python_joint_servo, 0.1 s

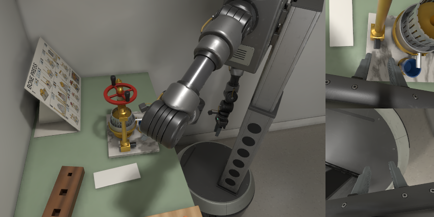R joints 5 8 -116 26 6 -5 -93, 82 -174 398, 3 24 -97, 47 -86 -19, 40. L joints 11 71 -95 142 82 -72 45, 264 445 852, 41 27 -87, 55 -83 0, 36. Torso joints 798. Base. Camera -90 1000 1572, 34 -67 -66, -87 -49 6
right.servo_j([0.086, 0.131, -2.030, 0.447, 0.112, -0.089, -1.625])
right.gripper.move(0.040)
left.servo_j([0.199, 1.247, -1.665, 2.476, 1.431, -1.260, 0.794])
left.gripper.move(0.036)
torso.move(0.798)
base.move(0.000, 0.000, 0.000)

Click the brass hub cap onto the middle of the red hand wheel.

right.servo_j([0.088, 0.133, -2.030, 0.452, 0.111, -0.092, -1.625])
left.servo_j([0.195, 1.225, -1.635, 2.447, 1.473, -1.294, 0.784])
